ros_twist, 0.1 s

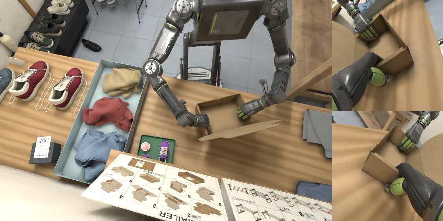R 503 -133 17, 1 2 -100, -18 98 1, 4, tips 15 42 123, 21 61 124, 4 61 125, -12 62 121, -27 62 109. L 451 128 27, -1 3 -100, -22 98 3, 4, tips 15 -39 122, 20 -58 124, 4 -59 124, -12 -61 121, -28 -61 109. Base. Camera 803 -332 1078, -34 1 -94, 6 100 -1

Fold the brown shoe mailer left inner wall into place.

right_twist: {linear: {x: 0.000, y: 0.000, z: 0.000}, angular: {x: 0.00, y: 0.00, z: 0.00}}
right_gripper: {position: 0.000}
right_thumb: {thumb_x: 0.000, thumb_y: 0.000, thumb_z: 0.000}
right_index: {index_x: 0.000, index_y: 0.000, index_z: 0.000}
right_middle: {middle_x: 0.000, middle_y: 0.000, middle_z: 0.000}
right_ring: {ring_x: 0.000, ring_y: 0.000, ring_z: 0.000}
right_little: {little_x: 0.000, little_y: 0.000, little_z: 0.000}
left_twist: {linear: {x: 0.000, y: 0.000, z: 0.000}, angular: {x: 0.00, y: 0.00, z: 0.00}}
left_gripper: {position: 0.000}
left_thumb: {thumb_x: 0.000, thumb_y: 0.000, thumb_z: 0.000}
left_index: {index_x: 0.000, index_y: 0.000, index_z: 0.000}
left_middle: {middle_x: 0.000, middle_y: 0.000, middle_z: 0.000}
left_ring: {ring_x: 0.000, ring_y: 0.000, ring_z: 0.000}
left_little: {little_x: 0.000, little_y: 0.000, little_z: 0.000}
cmd_vel: {linear: {x: 0.000, y: 0.000}, angular: {z: 0.00}}
